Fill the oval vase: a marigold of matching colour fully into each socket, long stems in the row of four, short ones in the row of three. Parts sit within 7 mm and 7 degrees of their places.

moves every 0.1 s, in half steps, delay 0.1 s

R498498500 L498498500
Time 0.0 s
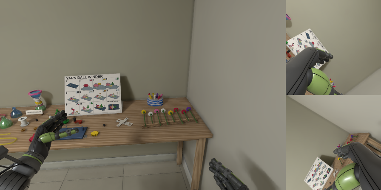C524 R537591322426484565566503575096t515488623i521606624m504606625r487607622l472604602e549669241 L431576370576484564565517426096t515512623i521394624m504394625r487393622l472396602e376656329

hold
Li501500500r500511501l500502501
Li502500500m501500500r500542494l502524507
Li502500500m502500500r502563467l506554496
Lr503550448l507560468
Ll505537455
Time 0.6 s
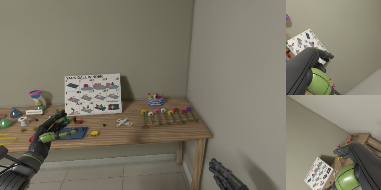C524 R537591322426484565566503575096t515488623i521606624m504606625r487607622l472604602e549669241 L431576370576484564565517426096t515512623i523395624m505394625r489451601l476439605e376656329

Ll501510466
Ll500500486
Lr500499495l500499494
R498496500 L498498500
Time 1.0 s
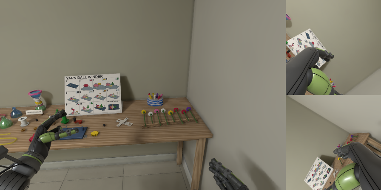C524 R537591322426484565566503575096t515488623i521606624m504606625r487607622l472604602e549669241 L431576370576484564565517426096t515512623i523394624m506394625r490461570l478462563e376656329

R498488500e500490500 L498490500r500500498e500490500
R498478500e500480500 L498478500r500500499e500480500
R498468500e498470500 L498468500e500470498
R500460500e500462500 L498462500e500462500
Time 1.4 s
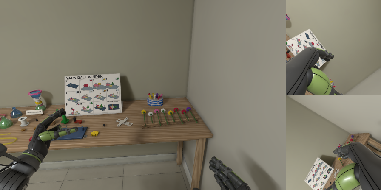C524 R537588322426484565566503575096t515488623i521606624m504606625r487607622l472604602e549665241 L431573369576484564565517426096t515512623i523394624m506394625r490460566l479461560e376652329

R500452500e506454501 L498452500e503454505
R498450501e508454502 L500450500e504452507
R498452501e505454503 L500452500e503454505
R498456500e500458502 L498458500e500460500
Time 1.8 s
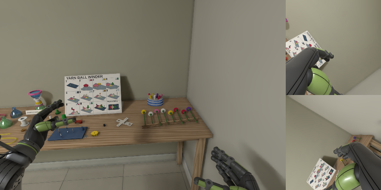C524 R537579322426484565565503575096t515488623i521606624m504606625r487607622l472604602e550657241 L431565370576485564565517426096t515512623i523394624m506394625r490460566l479461560e376644330

R499458498e498460500 L498458500e500460498
R499456498e500458500 L498456500e500460500
R498458500e498460500 L498458500e499460498
R498458500e498460500 L498458500e499460498
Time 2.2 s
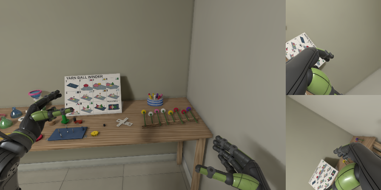C524 R537570322426484565566503575096t515488623i521606624m504606625r487607622l472604602e551648242 L431555370576485564565517426096t515512623i523394624m506394625r490460566l479461560e377635331

R498456500e500458500 L496456499e500458500
R498456500e500458500 L496458499e500460500
R498456500e500458500 L498458500e500460500
R498456500e500458500 L498456500e500458500
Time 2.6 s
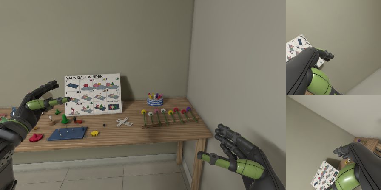C524 R537561322426484565566503575096t515488623i521606624m504606625r487607622l472604602e551639242 L431546370576485564565517426096t515512623i523394624m506394625r490460566l479461560e376626330

R498458500e498460500 L499458498e498458500
R496458499e498460500 L499458498e498460500
R497458497e498460500 L498458500e500460498
R499454498e500458500 L496456499e502458500
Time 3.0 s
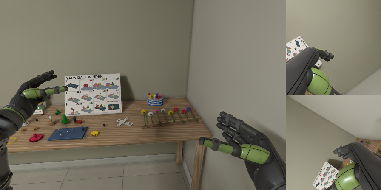C524 R537551322426484565565503575096t515488623i521606624m504606625r487607622l472604602e550628242 L431536370576485564565517426096t515512623i523394624m506394625r490460566l479461560e376615330

R499454498e502456500 L497456497e500458500
R498456500e500458500 L499456498e500458500
R496458499e498460500 L499458498e498460500
R497458497e498460500 L498458500e500460500
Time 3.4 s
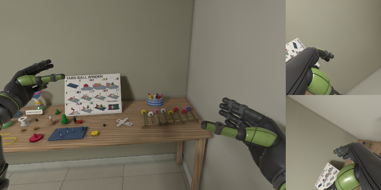C524 R537543322426484565566503575096t515488623i521606624m504606625r487607622l472604602e551621242 L431528370576485564565517426096t515512623i523394624m506394625r490460566l479461560e376608331

R497460497e496462499 L497460497e499462498
R499466498e491466496 L497468497e494468492
R499476498e491476496 L497478497e494478490
Re494490499 L497488497e497490495
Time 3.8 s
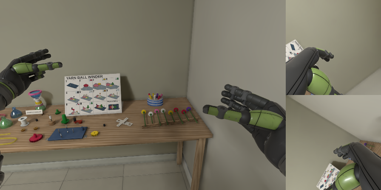C524 R537534322426484565566503575096t515488623i521606624m504606625r487607622l472604602e549611241 L431520370576485564565517426096t515512623i523394624m506394625r490460566l479461560e376599329

hold
hold
hold
hold
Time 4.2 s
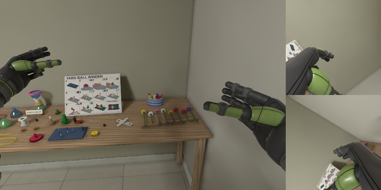C524 R537534322426484565566503575096t515488623i521606624m504606625r487607622l472604602e549611241 L431519370576485564565517426096t515512623i523394624m506394625r490460566l479461560e375598329

hold
B502501497
B506504490
B512509481
B518513472
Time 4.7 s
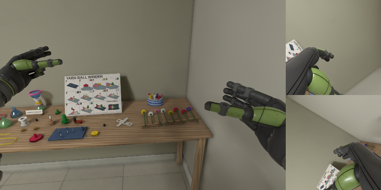C524 R538534322427483566567503574096t515488623i521606624m504606625r487607622l472604602e548611241 L433519371577484562564517425096t515512623i523394624m506394625r490460566l479461560e377598334

B523517464
B528520456
B533523448
R500498502 B538525441
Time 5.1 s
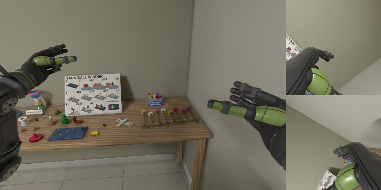C524 R541534323435484574575503566096t515488623i521606624m504606625r487607622l472604602e542611241 L443519384583484553555517418096t515512623i523394624m506394625r490460566l479461560e384598355

B542528435
B546530430
B549532426
B551533422
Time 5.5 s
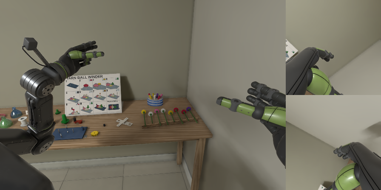C524 R548534323449484585585503552096t515488623i521606624m504606625r487607622l472604602e535611242 L461519400591484538540517410096t515512623i523394624m506394625r490460566l479461560e396598379

B552533419
B554534418
B554534418
B554534418
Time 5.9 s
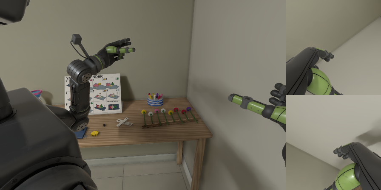C524 R556534322471484594595503530096t515488623i521606624m504606625r487607622l472604602e525611246 L491519417598484515517517403096t515512623i523394624m506394625r490460566l479461560e423598411

B553534419
B550533422
B548532425
B545530430
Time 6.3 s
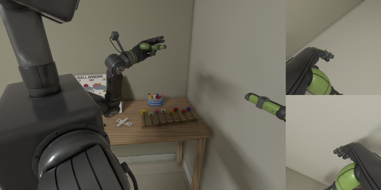C524 R565534318494484599600503506096t515488623i521606624m504606625r487607622l472604602e515611252 L524519427598485491493517402096t515512623i523394624m506394625r490460566l479461560e456598437

B542528435
B538525441
B534522448
B529520456
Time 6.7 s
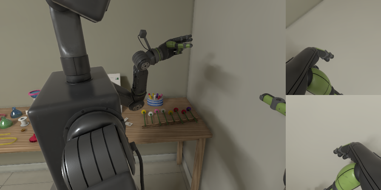C524 R570534314514484598599503486096t515488623i521606624m504606625r487607622l472604602e509611258 L552519428595484471474517405096t515512623i523394624m506394625r490460566l479461560e488598452

B523516464
L495496497 B517513472
B512509480
B506505490
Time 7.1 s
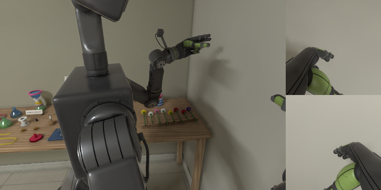C524 R574534311525484595597503475096t515488623i521606624m504606625r487607622l472604602e506611263 L569519426591484461463517408096t515512623i523394624m506394625r490460566l479461560e507598457

hold
hold
hold
hold
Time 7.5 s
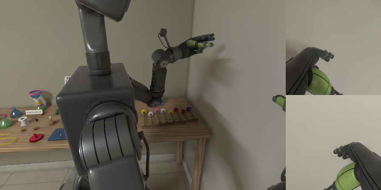C524 R573534309527484595596503474096t515488623i521606624m504606625r487607622l472604602e506611263 L570519425590484459462517409096t515512623i523394624m506394625r490460566l479461560e510598458

hold
hold
hold
hold
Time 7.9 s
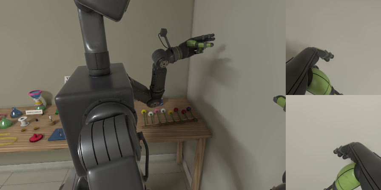C524 R574534310527484595596503474096t515488623i521606624m504606625r487607622l472604602e506611263 L571519426590485459462517409096t515512623i523394624m506394625r490460566l479461560e510598458

R495506511499498498500 L502496511502498499500t500495501i500507501m500506500
R494516523495494497500 L508494525507494496500t500488501i500515501m500512500
R494530542491488494500 L517494547512488493500t500487501i500514501m500512500
R492540558488484491500 L522494565517484490500t500487500i501511500m500512500
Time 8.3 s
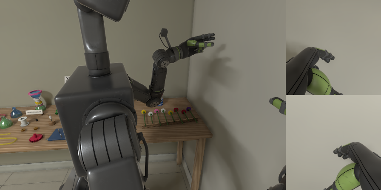C524 R573537313523486596597501476096t515488623i521606624m504606625r487607622l472604602e504613266 L572519429591484461465521409084t515504624i523406626m506403625r490460566l479461560e507599461

R491550572484480488500 L519498575524482487500t500488500i501511500m500512500e444506546
R489556580483478486500 L514506577528482488500t500487500i500510500m500512500e435506548
R488560584483478486500 L507516574529482490500t500487500i500511500m500512500e428508544
R488560584485480486500 L500524570531482491500t500489500i500512500m500512500e423508539
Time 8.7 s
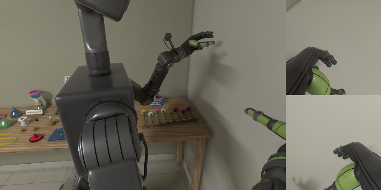C524 R571547327509494599599491490096t515488623i521606624m504606625r487607622l472604602e501617270 L577519443594483469477537410058t515490624i524418626m506416625r490460566l479461560e498600468

R489558582485482484500 L495530565532484493500t500490500i500513500m500512500
R489556582483482484500 L490536559533488498500t500491500i500506500m500512500
R488556584483482484500 L485542552535490500500t500491500i500506500m500505500
R488556584485482484500e502514533 L483550545536492504500t500497500m500504500
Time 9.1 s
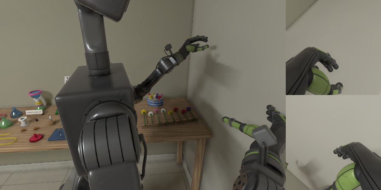C524 R568560345494505600598479506096t515488623i521606624m504606625r487607622l472604602e499621277 L576526458596486476489558420030t515477624i524432626m506431626r490460566l479461560e480601476

R488556584485482484500e506512536 L480556540535496506500t500497500
R488554584485484484500e509510533 L476558540535498508500t500497499i499503499m500504499l500500499
R488554584485484484500e511508533 L473562537532500512500t500500499i500501500m500501500
R486554585485484484500 L471568534531502516500t500499500
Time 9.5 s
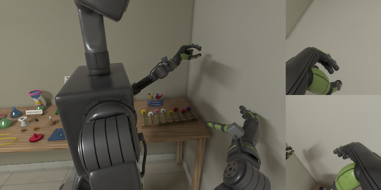C524 R564574366481518596591467524096t515488623i521606624m504606625r487607622l472604602e500625286 L571540469598499478487579440019t515471624i523437625m506436625r490460566l478461559e457601478

R486554585485486484500 L468572531533502518500i500499500
R486552583485486484500 L466574531530502520500l501500500
R486552585486486482500 L464576530527504523500
R488552586486486482500 L462578532527506525500
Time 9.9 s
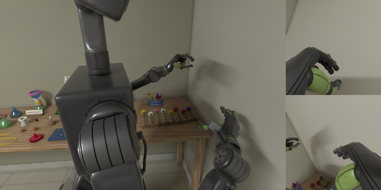C524 R561585383474530592584461537096t515488623i521606624m504606625r487607622l472604602e502625292 L565555475596515478476587457020t515471624i524436625m506436625r490460566l479461559e444599477

R488550586486488482500e527498533 L457578533525506526500
R485548587488488483500e538492523 L455578532522506528500
R485548587488488483500e547486517 L451576532520504529500
R485548587485490484500e553482519 L449574533518504529500
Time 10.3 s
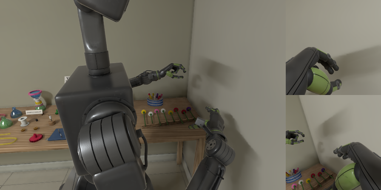C524 R557597402469543585574454549096t515488623i521606624m504606625r487607622l472604602e508625299 L556574483590538479457587474020t515471624i523436625m506436625r490460566l479461559e430592477

R485548589485490484500e560476523 L447572533515504530500e456462496
R485548589488490483500e556476534 L444572536513504532500
R485548587486490482500 L442570537513502532500
R485548589486490482500 L438566537511502531500
